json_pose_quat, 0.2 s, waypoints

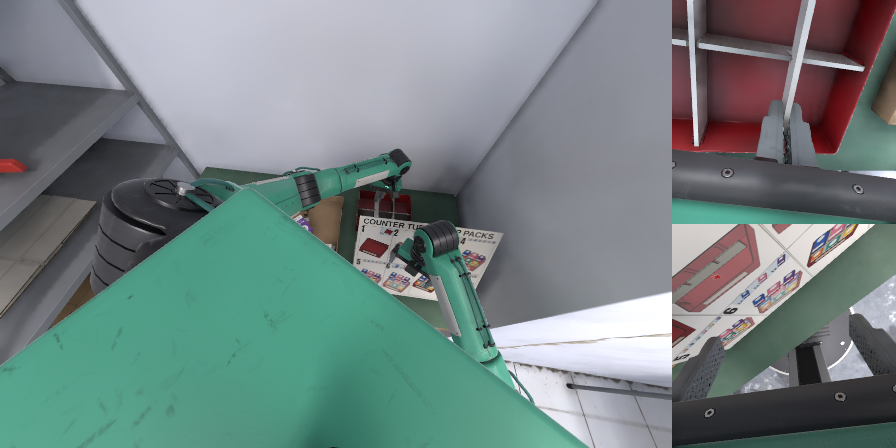R 423 24 1010, 0 0 -100, 0 -100 0, 110. L 670 286 901, -11 14 -98, -52 83 18, 3. Base. Camera 108 46 1658, 40 33 -85, 64 -77 0
{"right": {"position": [0.423, 0.024, 1.010], "rotation": [0.001, 1.000, 0.000, -0.001], "gripper": 0.110}, "left": {"position": [0.670, 0.286, 0.901], "rotation": [0.034, 0.276, -0.957, -0.082], "gripper": 0.003}, "base": [0.000, 0.000, 0.000]}

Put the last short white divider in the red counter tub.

{"right": {"position": [0.424, 0.024, 1.010]}, "left": {"position": [0.672, 0.283, 0.900], "rotation": [0.029, 0.277, -0.958, -0.069], "gripper": 0.000}}
